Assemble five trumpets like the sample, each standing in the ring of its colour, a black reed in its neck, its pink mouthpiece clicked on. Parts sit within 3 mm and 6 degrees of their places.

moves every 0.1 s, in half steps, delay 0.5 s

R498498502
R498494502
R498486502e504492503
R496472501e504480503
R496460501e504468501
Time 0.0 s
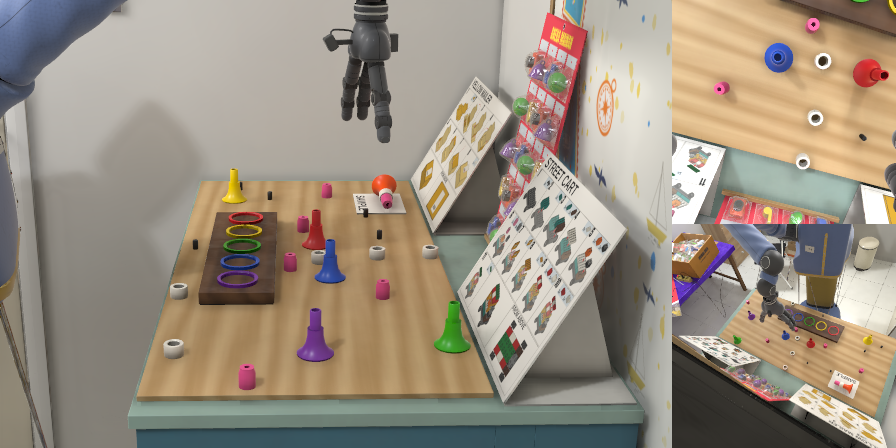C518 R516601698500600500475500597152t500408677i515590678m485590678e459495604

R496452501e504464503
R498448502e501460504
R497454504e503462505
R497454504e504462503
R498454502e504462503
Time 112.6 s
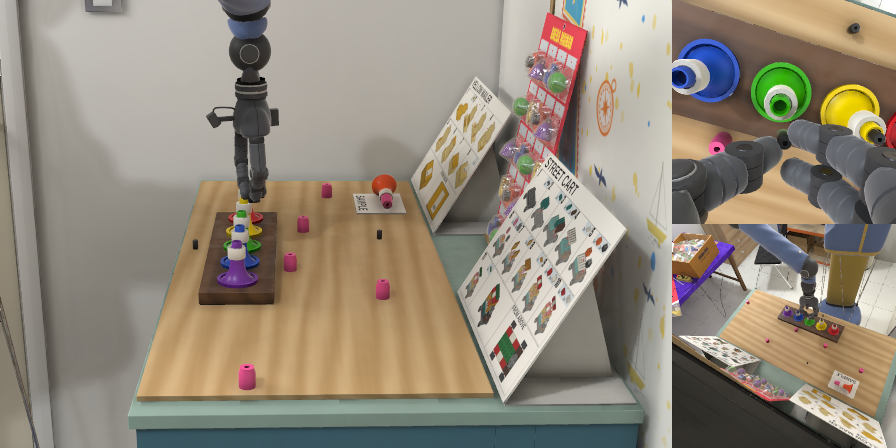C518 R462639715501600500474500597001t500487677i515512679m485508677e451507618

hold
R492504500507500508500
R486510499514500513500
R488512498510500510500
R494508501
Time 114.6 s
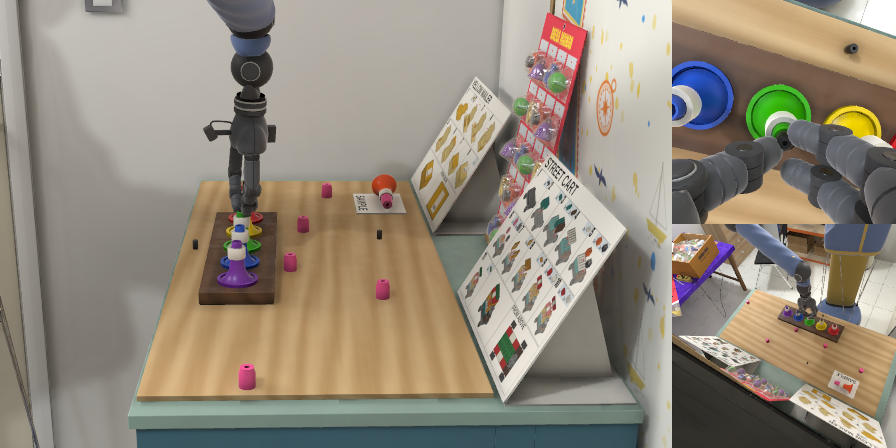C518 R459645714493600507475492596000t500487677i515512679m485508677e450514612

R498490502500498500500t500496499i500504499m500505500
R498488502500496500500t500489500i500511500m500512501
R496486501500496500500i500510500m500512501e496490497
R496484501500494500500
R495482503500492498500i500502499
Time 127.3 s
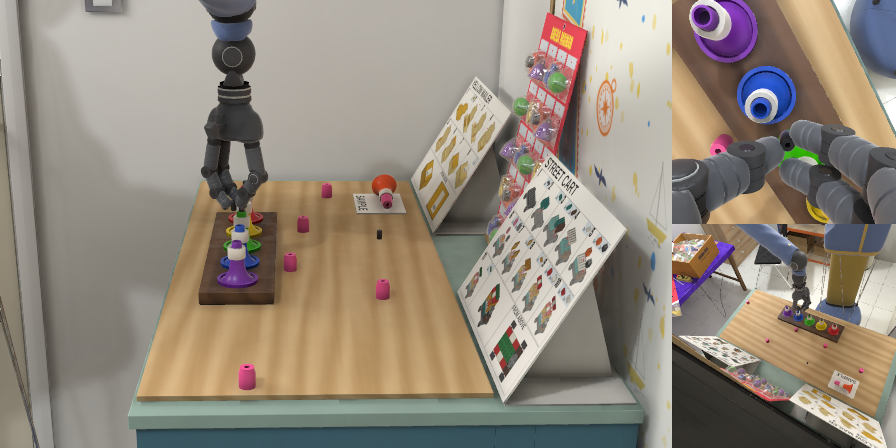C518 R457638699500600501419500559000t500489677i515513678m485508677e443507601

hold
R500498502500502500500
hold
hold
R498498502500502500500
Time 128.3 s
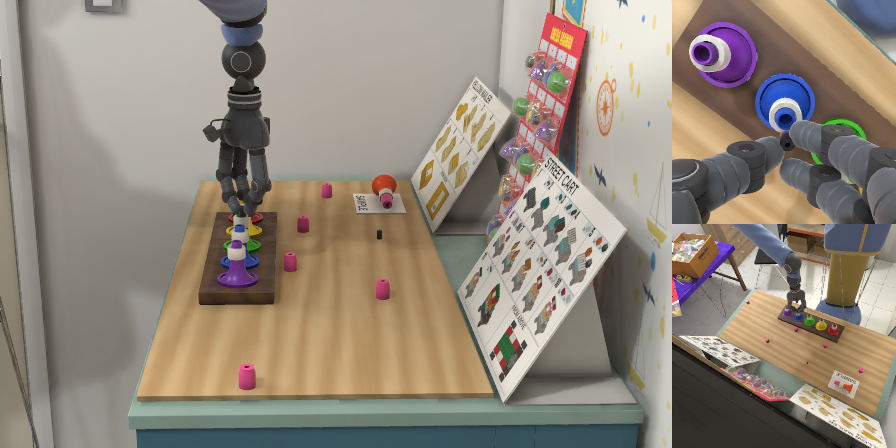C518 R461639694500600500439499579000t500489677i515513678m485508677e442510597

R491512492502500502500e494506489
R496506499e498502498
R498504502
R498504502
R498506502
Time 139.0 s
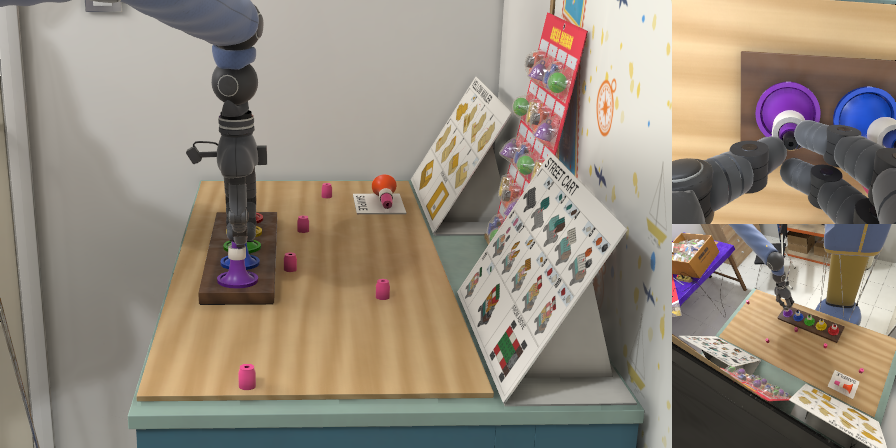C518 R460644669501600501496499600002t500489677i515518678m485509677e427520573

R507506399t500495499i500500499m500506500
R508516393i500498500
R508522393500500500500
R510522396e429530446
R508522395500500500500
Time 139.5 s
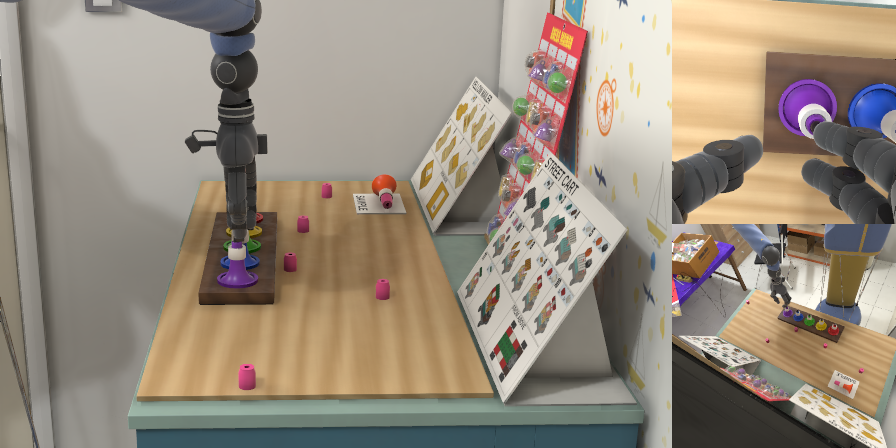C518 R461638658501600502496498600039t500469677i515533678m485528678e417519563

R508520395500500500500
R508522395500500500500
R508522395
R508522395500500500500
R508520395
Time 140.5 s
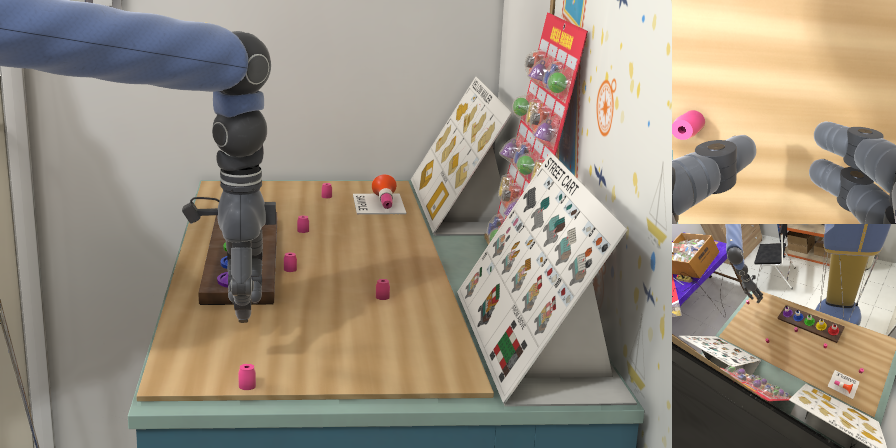C518 R467651600499600505496495600041t500468676i515531678m485531678e381536538

R499508484
hold
R498496502
hold
hold
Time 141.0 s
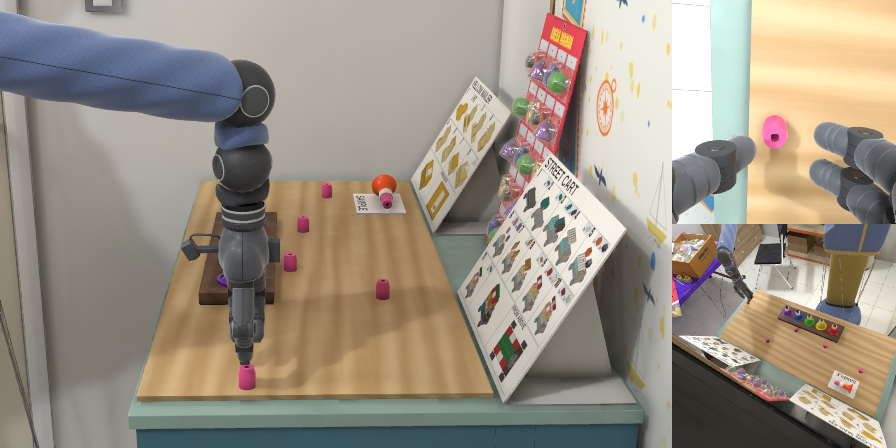C518 R469656581499600506496494600041t500468676i515531678m485531678e375539535

hold
R499512504t500504500i500495500m500495500
R499526506
R499534504500500498500t500504500i500495500m500495500
R498532502t500504500i500495500m500495500
R498526502t500504500i500495500m500495500
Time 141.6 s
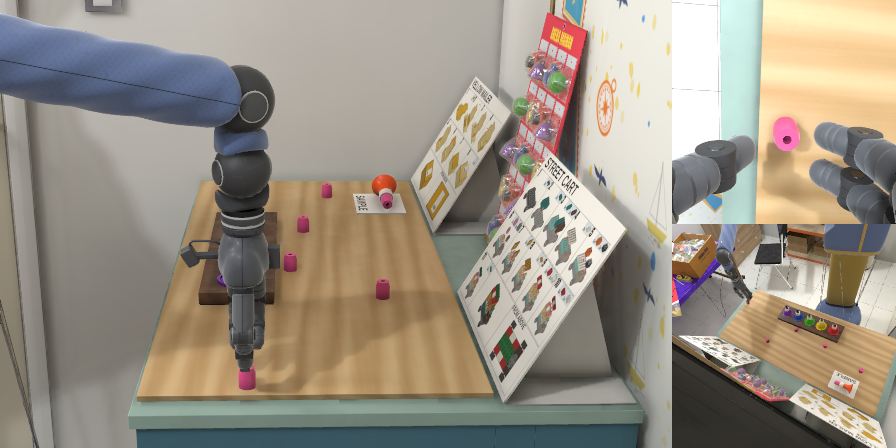C518 R469657580499600505496495600041t500468676i515531678m485531678e374539535

R497516504t500504500i500495500m500495500
R498506502t500504500i500495500m500495500
R498500502t500504500i500495500m500495500
Rt500504500i500495500m500495500
Rt500504500i500495500m500495500
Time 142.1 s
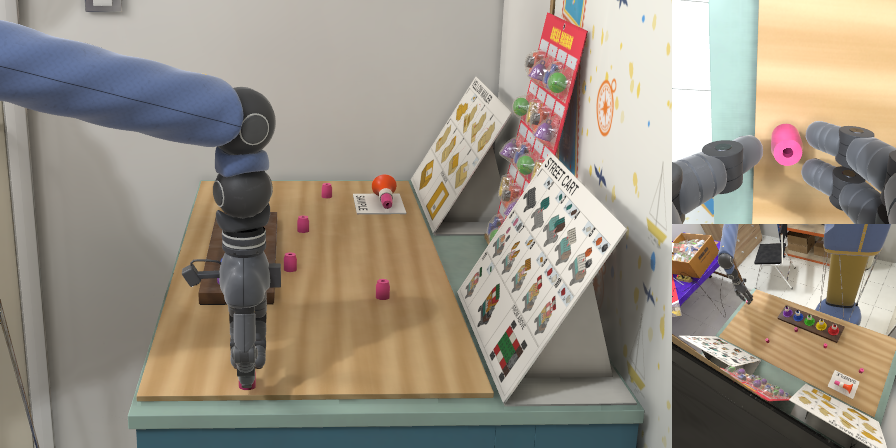C518 R470666581500600505496495600027t500474676i515524678m485523678e377540536

Rt500499500i500499500m500499500
R498496502t500509496i500492497m500493497
Rt500519492i500485494m500486494
Rt500526488i500480491m500481492
R498494502i500480491
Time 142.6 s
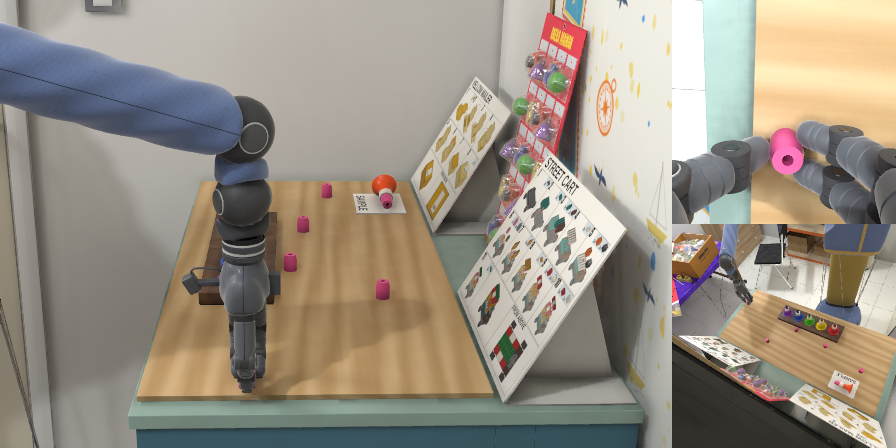C518 R469667581500600505496495600016t500479677i515518679m485517679e377540536

R497482504t500524489i500478490
R496468509i500477490m500486494
R495460532
R494458556
R493460582
R490464598
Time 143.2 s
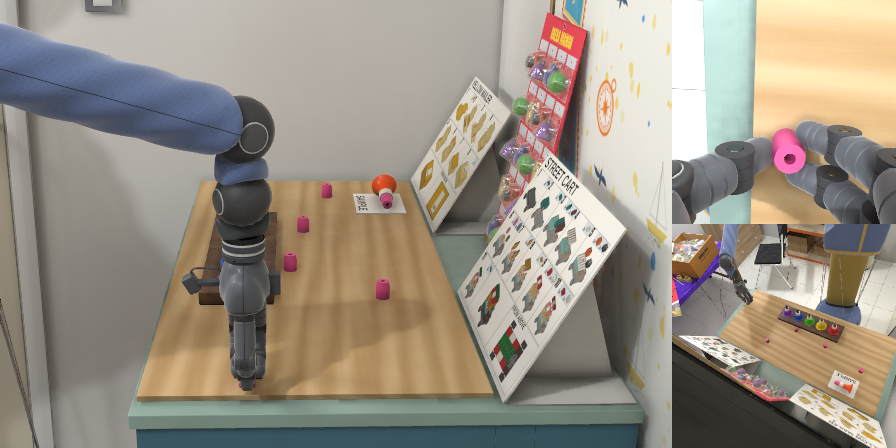C518 R469667581500600506496494600010t500482675i515517678m485511676e376540536

R490466606
R488466606
R490464606
R490464606e557472532
R490464606e560468535
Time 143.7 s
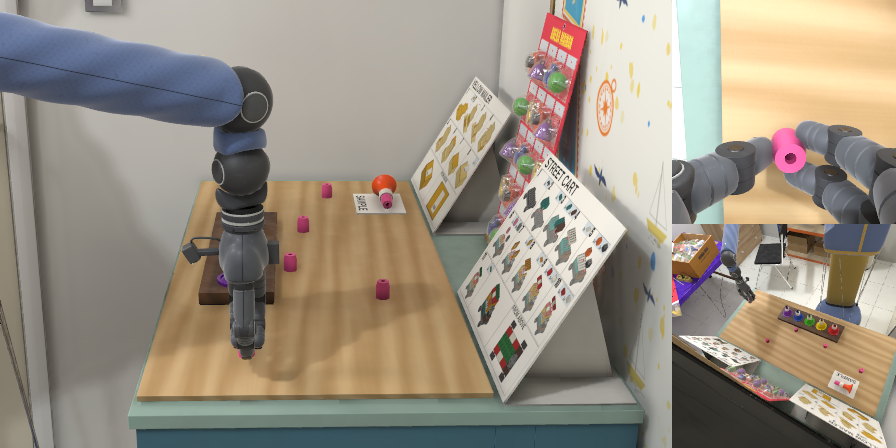C518 R468657595501600505496495600010t500482675i515517678m485511676e381538538

R490462608e565472542
R488464608e564476544
R488466606
R490464606
R491464602i500476489m500488495
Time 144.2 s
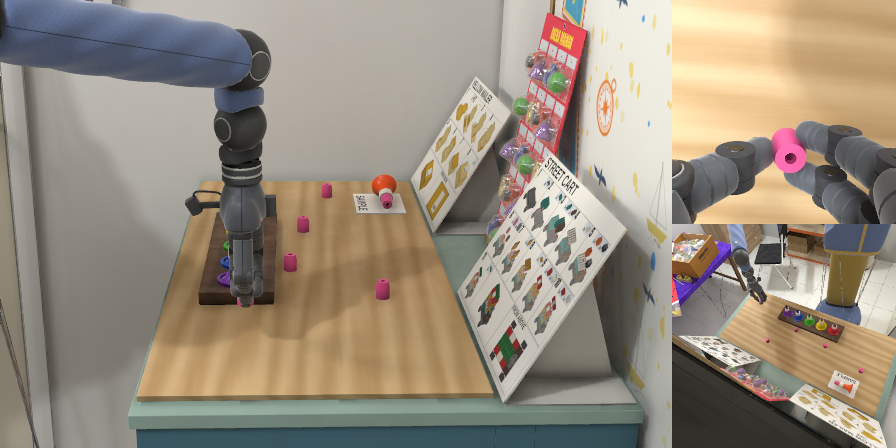C518 R466649622500600505496495600010t500482675i515517678m485511676e395532545

R491468594500500502500e559476549
R491474582e551476547
R493482564e537484536
R492488547e525492526
R494492529
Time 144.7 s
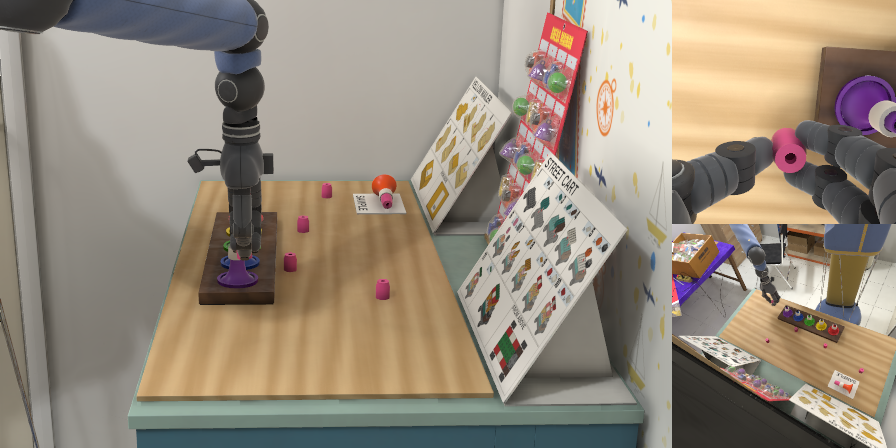C518 R463640651500600505496495600010t500482675i515517678m485511676e413526559

R497498516
R498500508
hold
hold
hold
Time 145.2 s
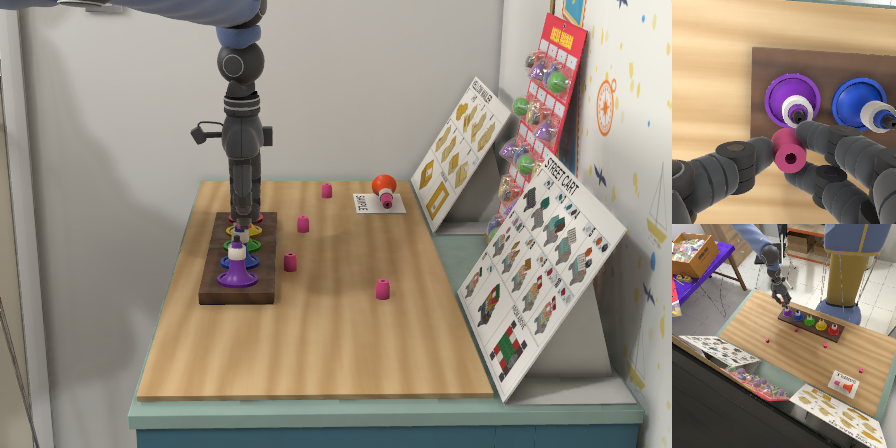C518 R462635668500600504496496600010t500482675i515517678m485511677e423521569

R484506499505500503500
R474518497509500508500
R480522496507500506500
R492520500
R497518504
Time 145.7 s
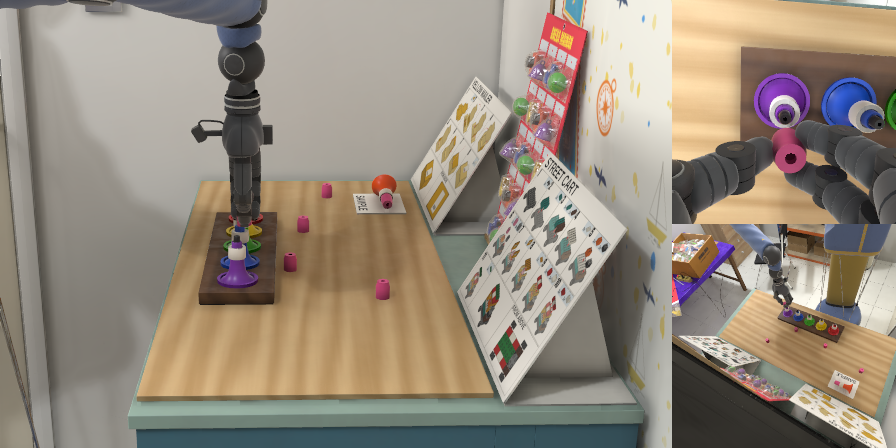C518 R462635670500600505496495600010t500482675i515517678m485511677e424521570

R499514504
R498514502
R496514501
R496514501
R498514502
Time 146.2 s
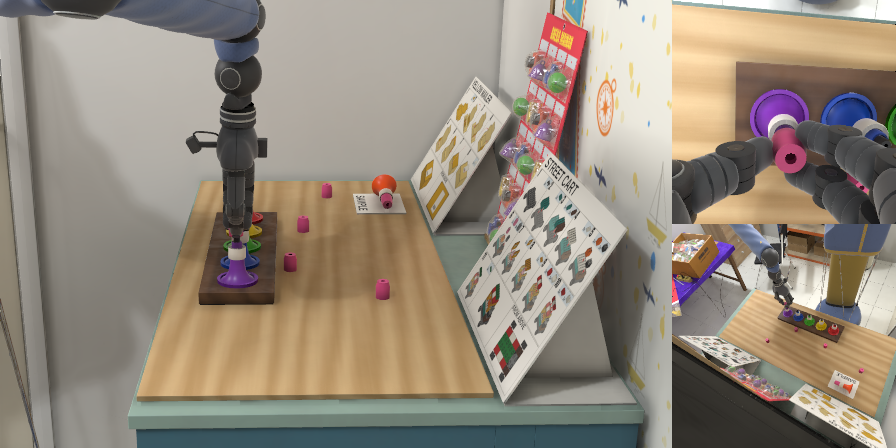C518 R459641669496600509497491600010t500482675i515517678m485511677e422525567

R498518502
R498520502i500475488m500489495
R498526502i500479491m500485493
R496526501e502508500
R496508499
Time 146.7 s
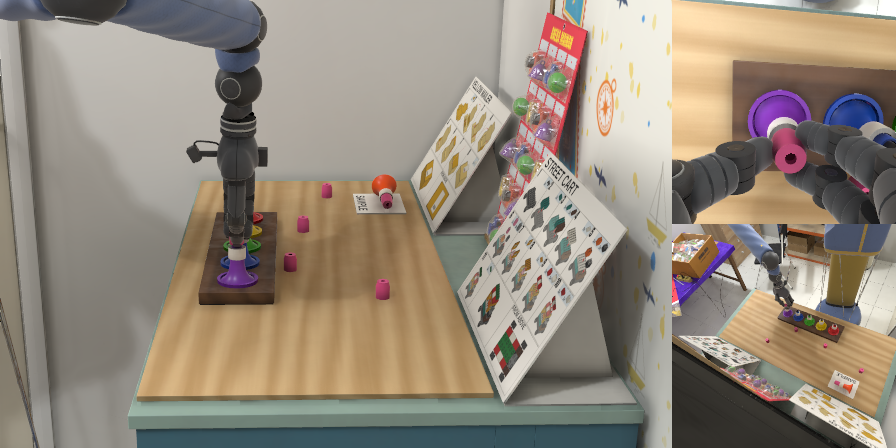C518 R459644669496600509497491600009t500482675i515517678m485511676e422527567

R496498501
R496498501
hold
hold
R498498502t500517492i500483494m500488495
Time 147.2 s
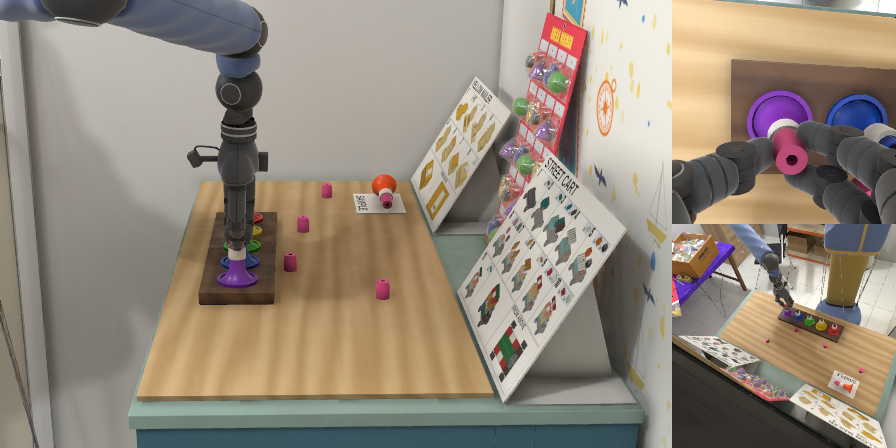C518 R459646669496600509496491600009t500483675i515518677m485511676e423527567

R498496502t500506498i500494499m500496499
Rt500499500i500501500m500501500
R497496504t500498500i500502500m500502500
R497494504t500497500i500503500m500503500
R498490502t500496500i500503499m500504500
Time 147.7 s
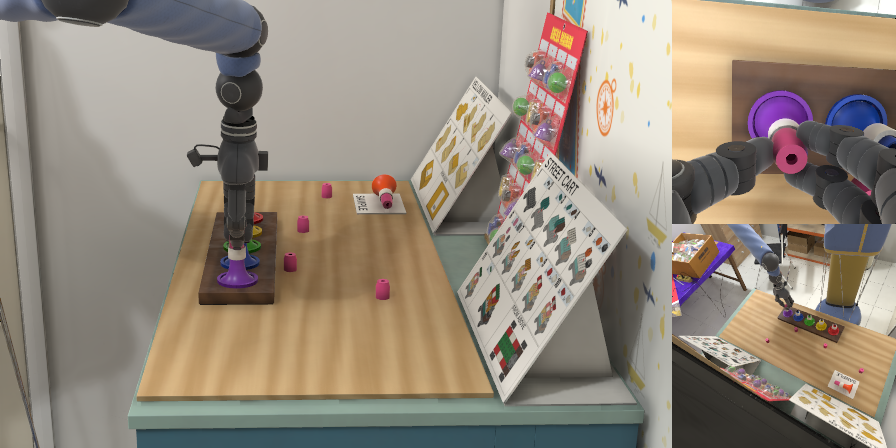C518 R459646669496600509497491600010t500483675i515518678m485511676e422527567

R498476502t500488501i500510499m500517501
R500462502t500490501i500509500
R518454500t500493501
R543458499m500505501e505478507
R576478497498500500500
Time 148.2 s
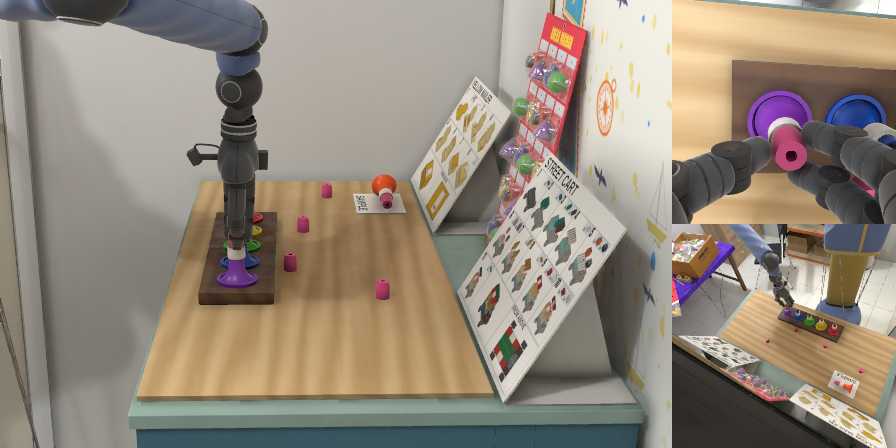C518 R459645669496600509497491600018t500478675i515522678m485515676e422526567

R598502498t500499500
R605524495496500497500
R605534495e538508541
R603540495e541508547
R601540495497502495500
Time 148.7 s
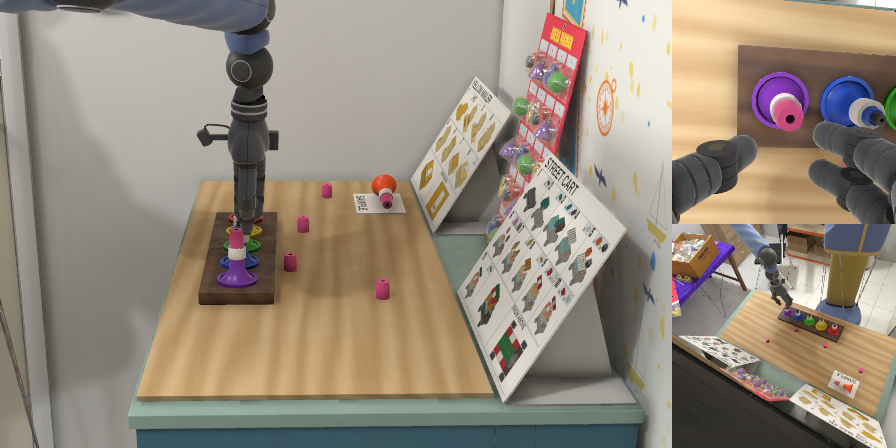C518 R468636669496600509496491600040t500469676i515531678m485531678e424522569

R601540495
R601538496497500495500
R593536497e541518558
R576532497e531516545
R556526497499500494500e523516535
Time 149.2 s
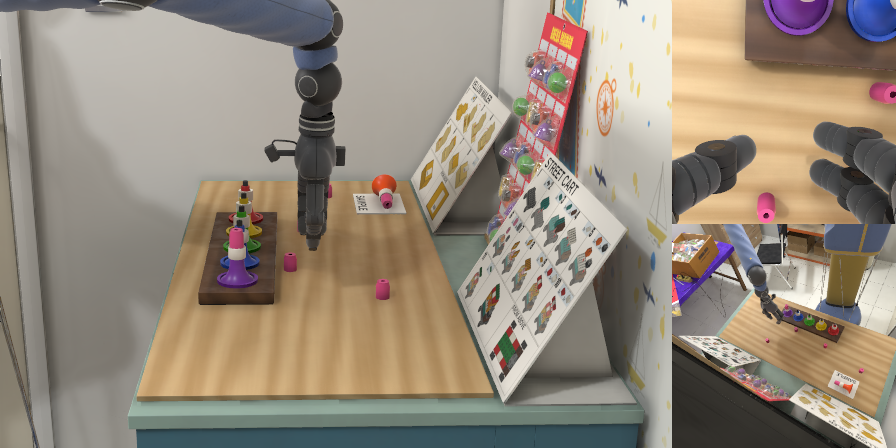C518 R497645667497600507497493600041t500468676i515531678m485531678e435524582

R533522497e516518524
R515512499
hold
hold
R498496502
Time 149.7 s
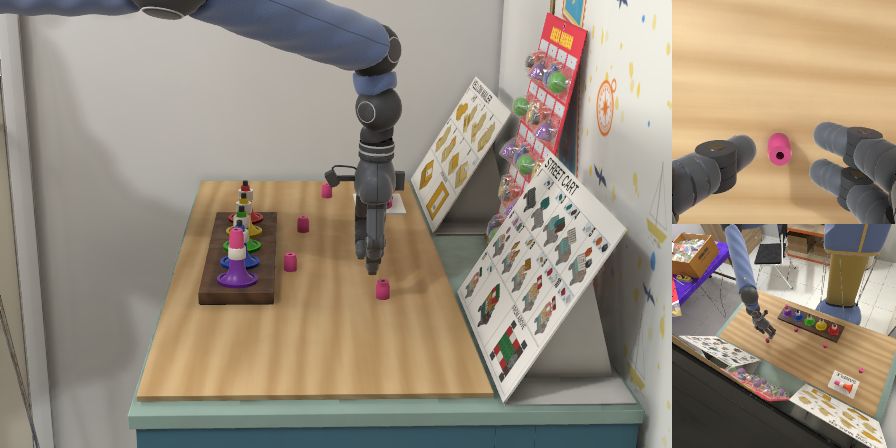C518 R520655666498600506497494600041t500468676i515531678m485531678e444528595

R500500502t500504500i500496500m500496500
R500512502498500500500t500505500i500495500m500495500
R502524502i500495500m500495500
R500532502t500505500i500495500m500495500
R498534502t500505500i500495500m500495500
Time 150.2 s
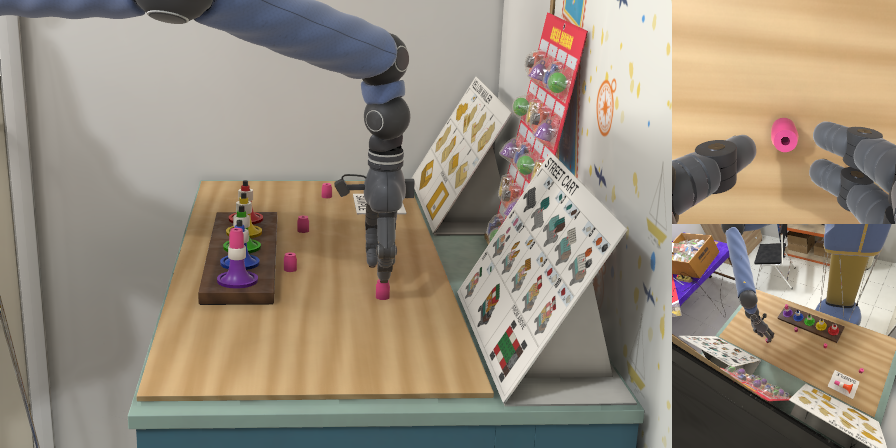C518 R522657666500600506496494600041t500468676i515531678m485531678e445529596

R498528502t500504500i500495500m500495500
R498516502t500504500i500495500m500495500
R496506501t500504500i500495500m500495500
Rt500504500i500495500m500495500
Rt500504500i500495500m500495500
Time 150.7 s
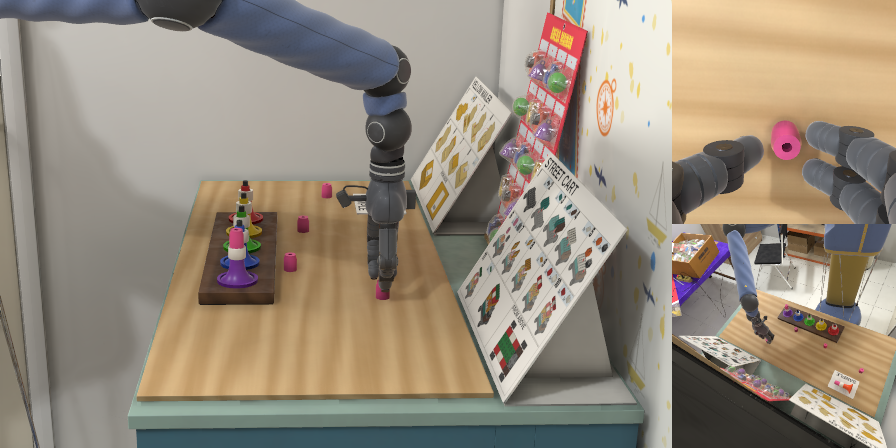C518 R522664666499600505496495600026t500475676i515524678m485524678e446533598

Rt500499500i500495500m500498500
Rt500505498i500496498m500496498
R498498502t500515493i500490495m500489495
Rt500524489i500484493m500483493
hold
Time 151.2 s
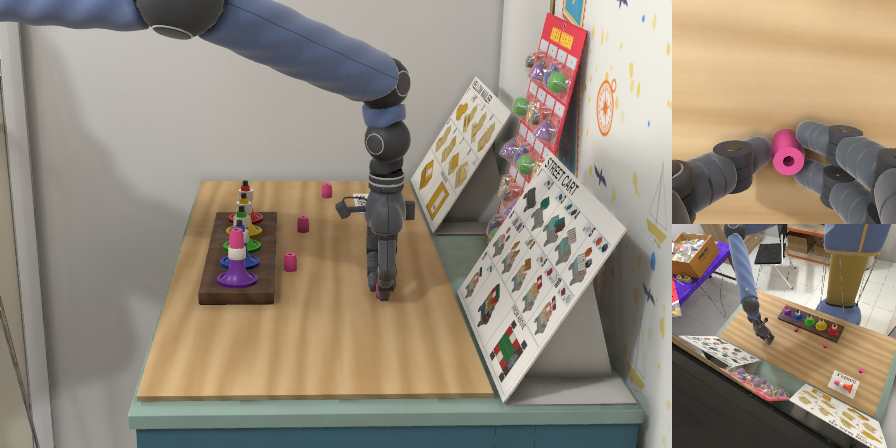C518 R522667666500600505496495600015t500480677i515517678m485517679e446534599

R498492502i500485494m500483493
R495480503i500484493m500482492
R491466506t500521490m500481492
R471458512t500522490i500484493
R448454522e488478481
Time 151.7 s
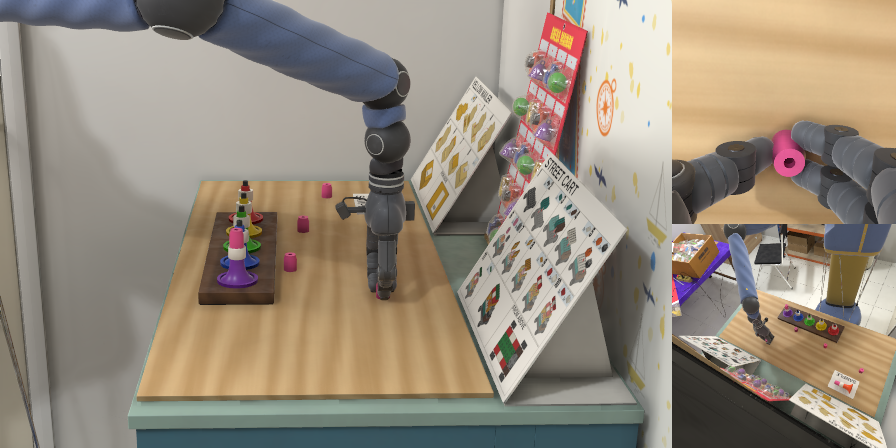C518 R522667666500600505496495600010t500483675i515514677m485516678e446534599

R424452531t500523489i500484493m500480491e483478474
R406452540e481482472
R401452543e483482476
R401452543e484484478
R401452543e486486481
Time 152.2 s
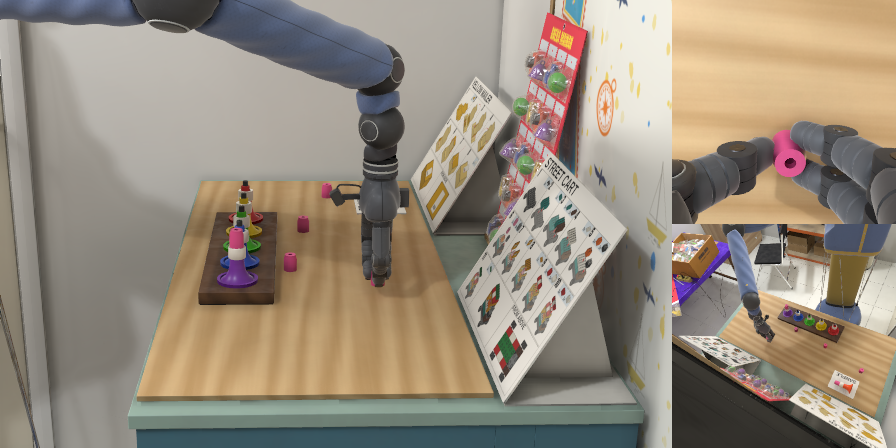C518 R517659669500600505496495600009t500483675i515514677m485516678e444530595

R401452545e487482483
R399456542e491482492
R401454543
R410458538
R423466535
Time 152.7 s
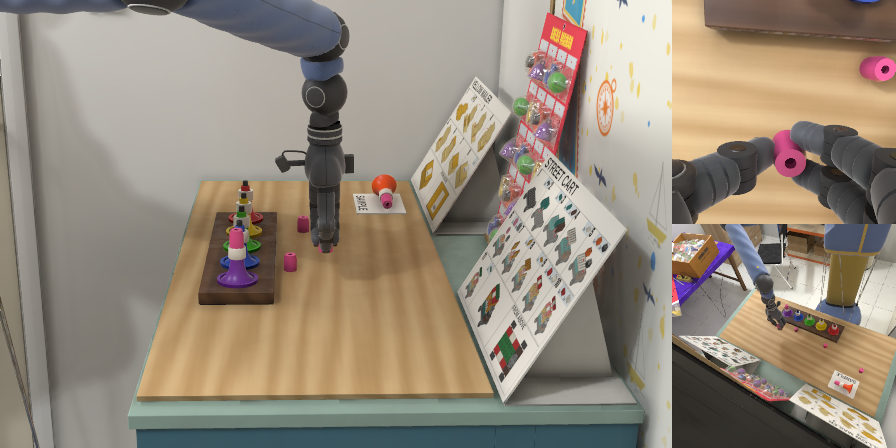C518 R492647679501600505496495600009t500483675i515514677m485516678e439524587

R439476528
R453486521
R470494514
R482498508
hold
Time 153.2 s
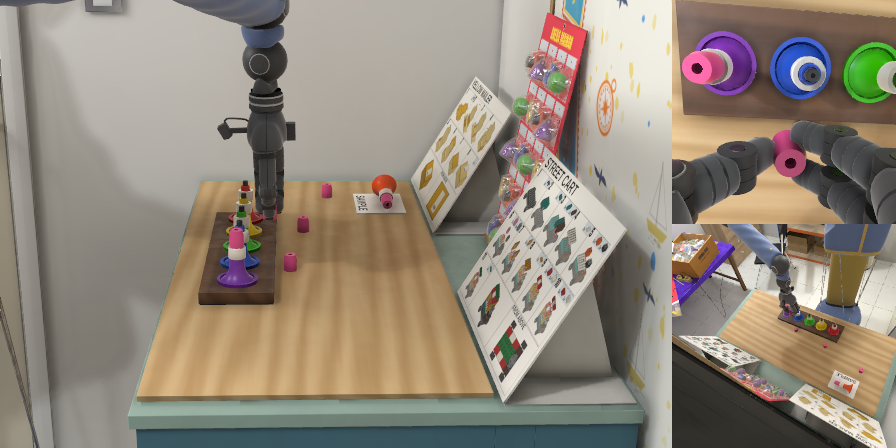C518 R468636689501600505496495600009t500483675i515514677m485516678e437520586

hold
R498498502
hold
R496500501
R484508501505500497500e488506481
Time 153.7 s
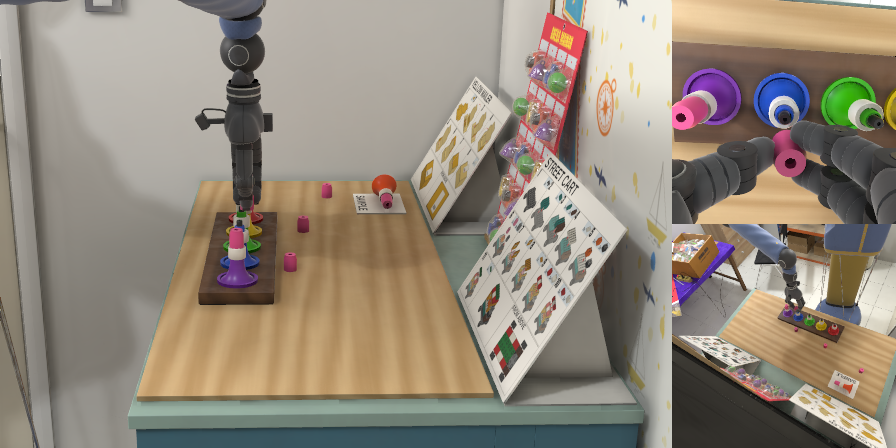C518 R461635692500600505496495600009t500483675i515514677m485516678e438519587

R474518499507500495500
R478522496
R488522498
R500518502
R499514504
R497514504
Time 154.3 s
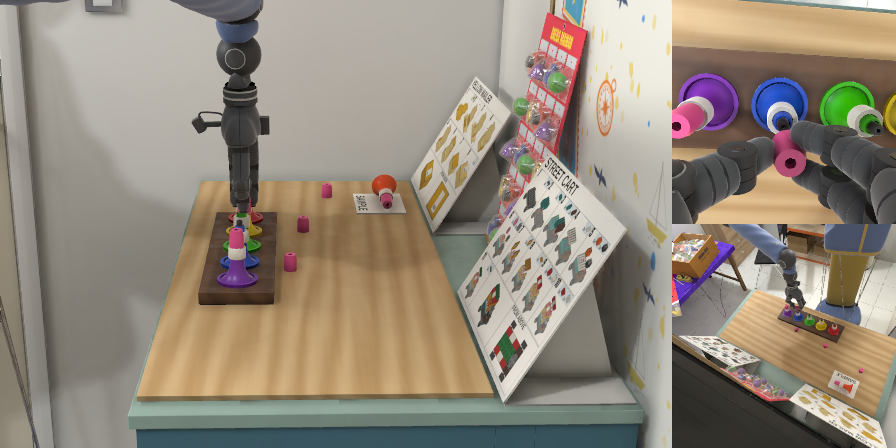C518 R458637692501600507496493600009t500483675i515514677m485516678e436520585

R496512501500500498500m500479490
R496512499
R498516502
R498520502
R498522502
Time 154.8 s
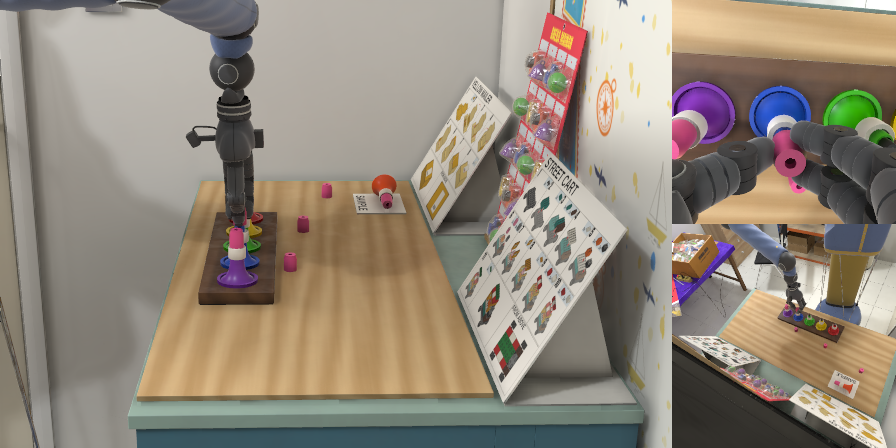C518 R457643691501600508496492600009t500483675i515514677m485516678e437524585

R498526502i500483493m500481492
R498526502
R498510500
R498498500
R498498500
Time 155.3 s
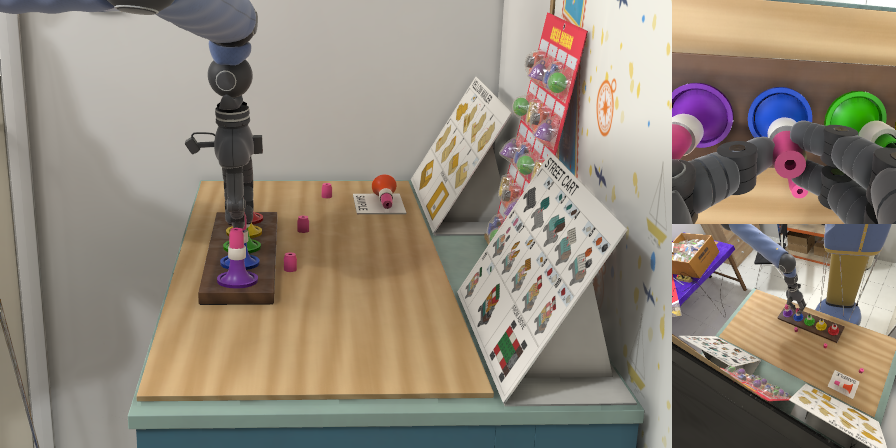C518 R457645691503600508496492600009t500483675i515514676m485516677e437525584

hold
hold
R496498501t500512495i500491497m500490497
Rt500501500i500499500m500499500
R498496502t500499500i500501500m500501500
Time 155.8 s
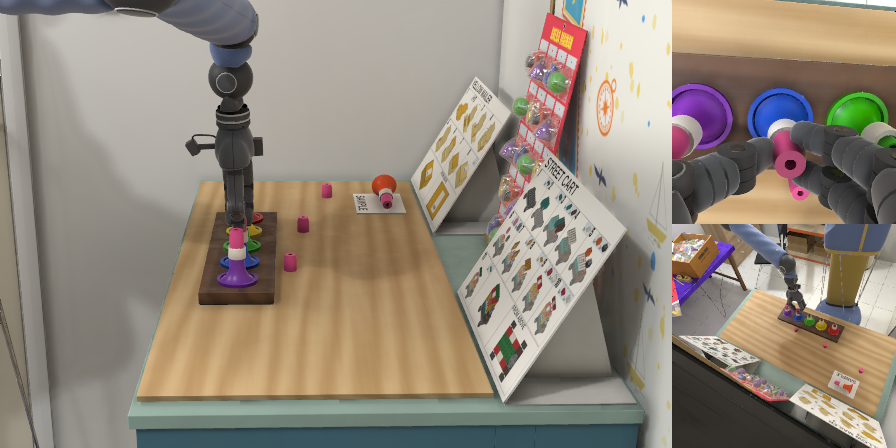C518 R457646691502600508496492600009t500483675i515514676m485516677e437526584

Rt500498500i500503500m500502500
R496496501t500497499i500504499m500503499
R496492501t500492500i500510500m500509500e496492497
R498478502t500486501i500516501m500514500
R499464504500502500500t500490501i500512501m500511500
R514454509500504500500i500506501m500505501
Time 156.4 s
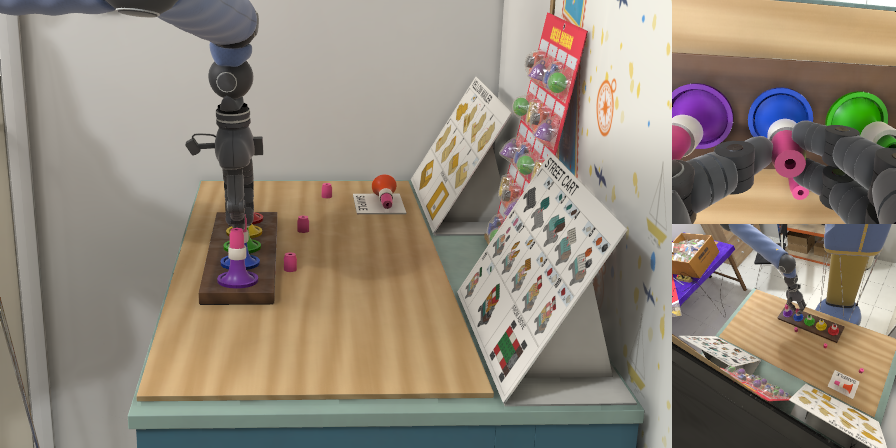C518 R457645691502600508496492600014t500481676i515516677m485518678e437526584

R532454515498508502500
R560474525497512504500
R581500531497516504500e534496552
R579538531498516502500e536512552
R564562526498514500500
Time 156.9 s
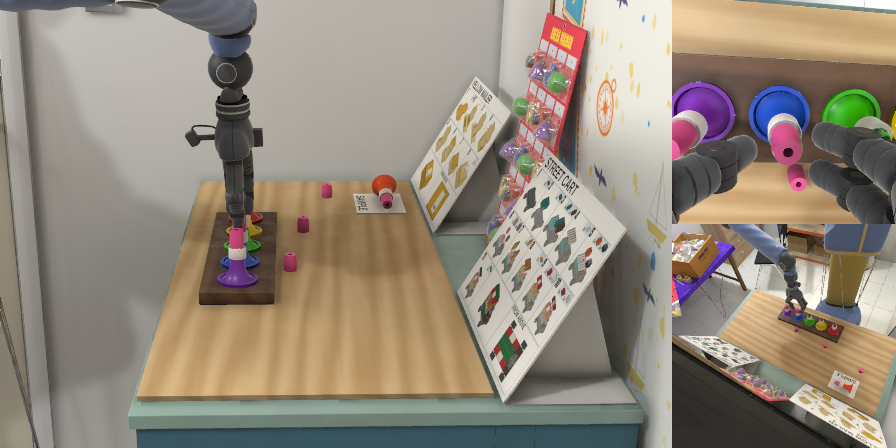C518 R458639692502600508498492600041t500468676i515531678m485531678e436522584

R540574514498510500500
R519568508498506500500
R504556503
R498540502
R498520502
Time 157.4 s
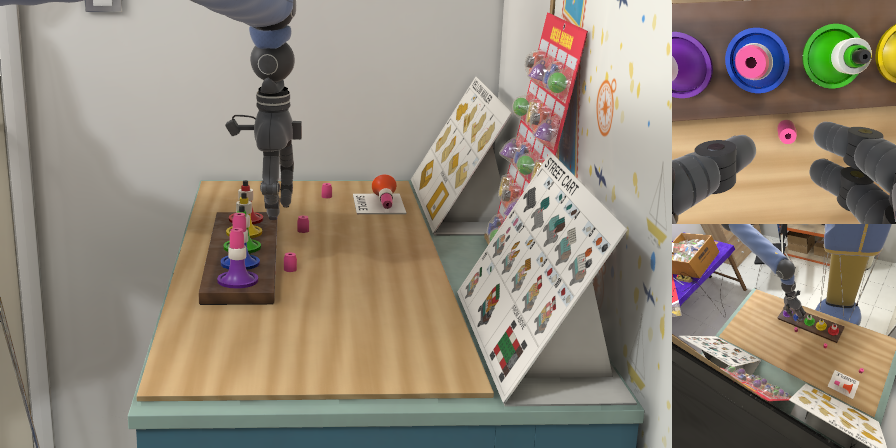C518 R477643699500600506511494599041t500468676i515531678m485531678e444523597

R498506502500502498500
hold
hold
R498510500t500504500i500496500m500495499e502504502
R500526500i500495500m500494499
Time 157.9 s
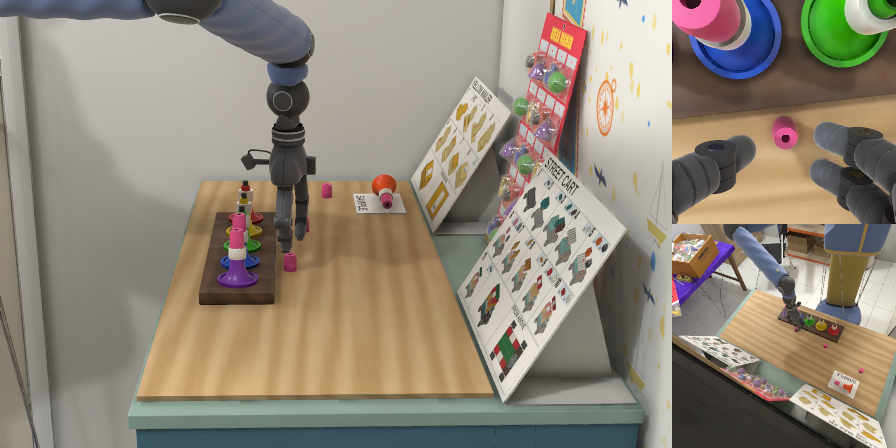C518 R480657700500600505513495599041t500468676i515531678m485531678e447530601

R500534500502498498500t500504500i500495500
R498534502t500504500i500495500m500496500
R496528499500500500500t500504500i500495500m500496500
R498518502t500504500i500495500m500496500
Rt500504500i500495500m500496500
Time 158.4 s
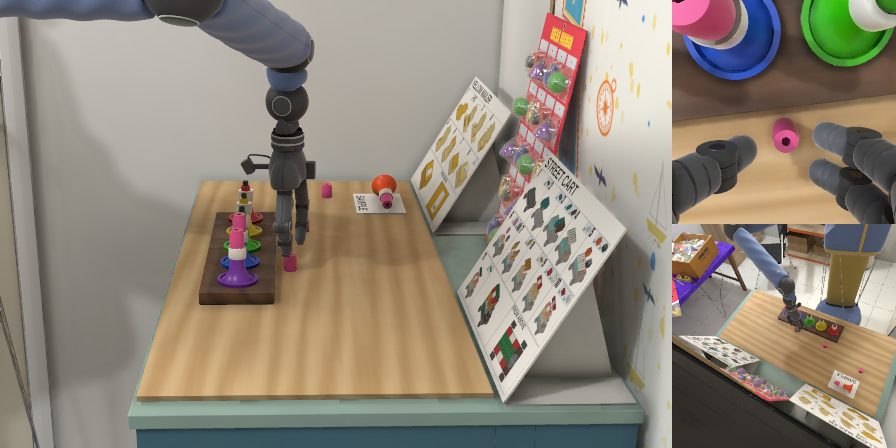C518 R480660699501600505514495599035t500470676i515528678m485527678e448531602

R497500504t500504500i500495500m500496500
Rt500504500i500495500m500496500
Rt500504500i500495500m500496500
Rt500504500i500495500m500496500
Rt500499500i500501500m500496500
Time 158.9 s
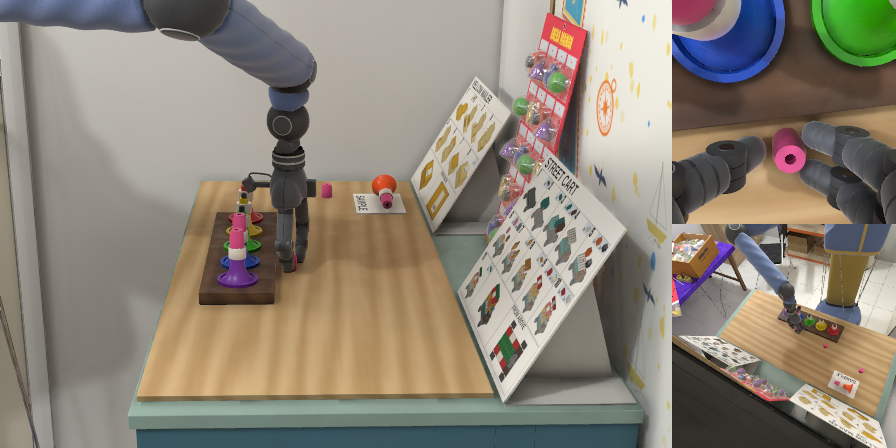C518 R480667699500600505513495599022t500476676i515521678m485522678e448536602

Rt500505498i500496498m500497499
Rt500515494i500488495m500490496
R498496500t500520492i500485494m500488495
R498482502m500488495
R498466502i500485494m500487495
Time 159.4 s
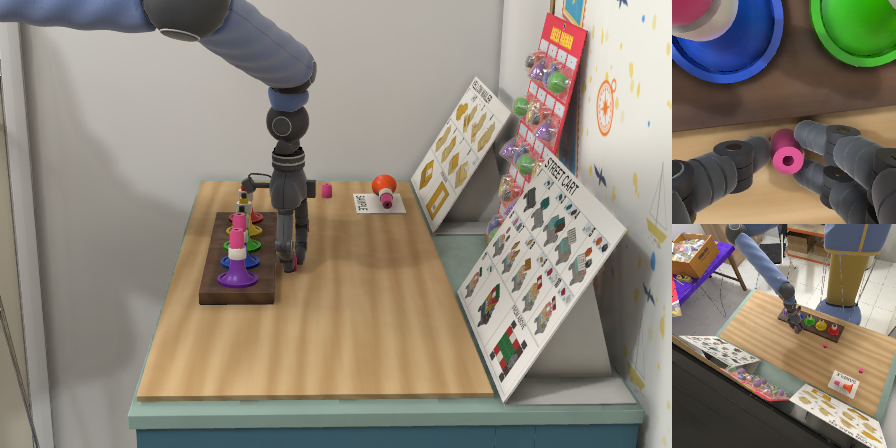C518 R480667700501600505513495599015t500479677i515517679m485517678e448536602

R498448502i500484494e495470493
R496432501500498500500
R488414508
R476408515500498500500t500518492i500484494m500487495
R457418530498494500500t500520491i500482493m500485494e499458506
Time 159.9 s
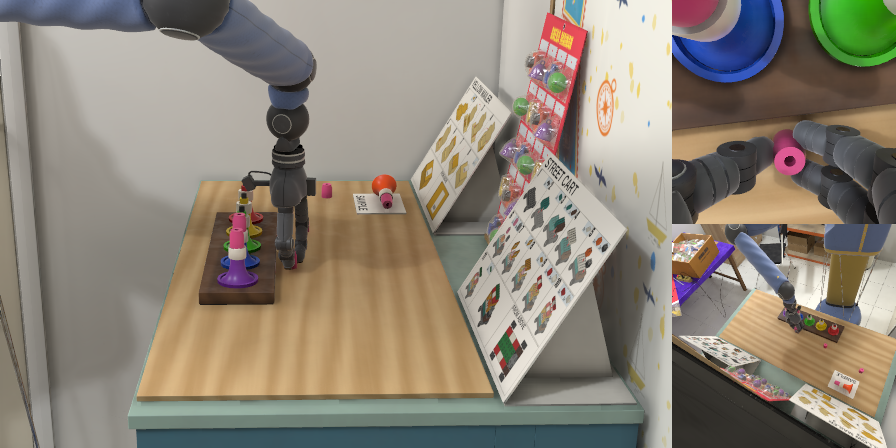C518 R480664700501600505513494599011t500483676i515516678m485516677e448534601

R438434542498492500500t500523489i500480491m500483492e505464517
R433450547498492502500t500524488i500479491m500482492e509472524
R440462543500494502500
R452478533500496502500
R462488525500496502500
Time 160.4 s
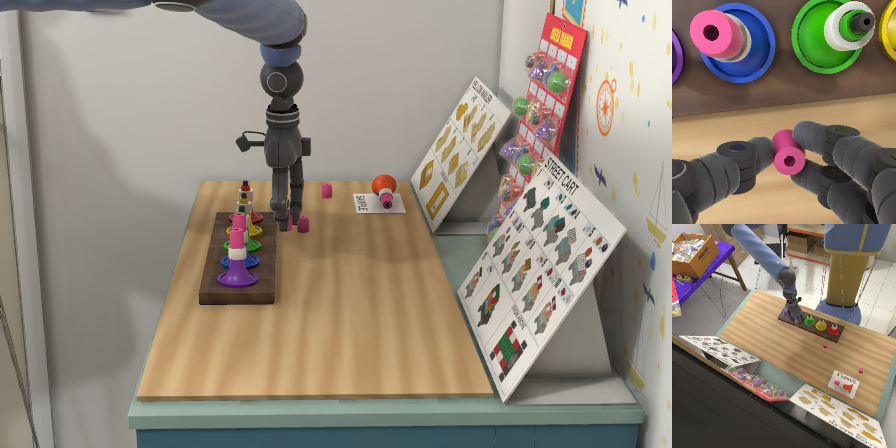C518 R475643702501600506511494599010t500483676i515516678m485515677e446523600

R474494517t500521490i500481492m500484493
R486498509500498500500t500516493i500485494m500488495
R493500505
R495498503
hold
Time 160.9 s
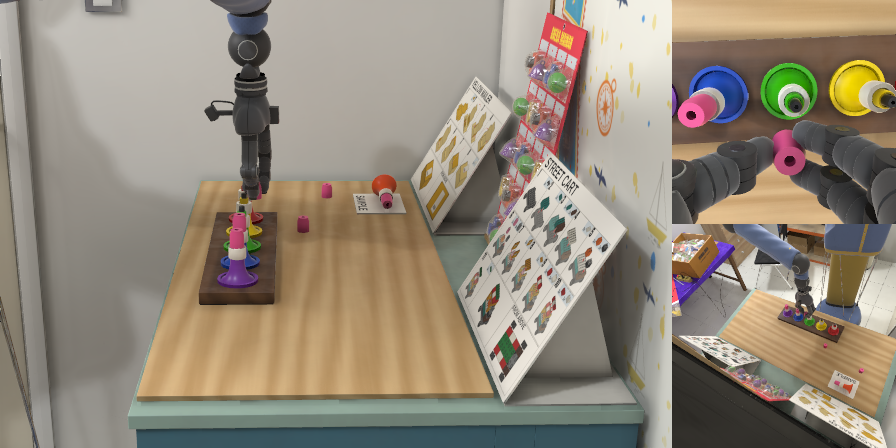C518 R461635712501600505505495600010t500483675i515515678m485515677e448518606

hold
R485508503501500504500
R475518503503500507500
R481522502
R491520502
R498518502
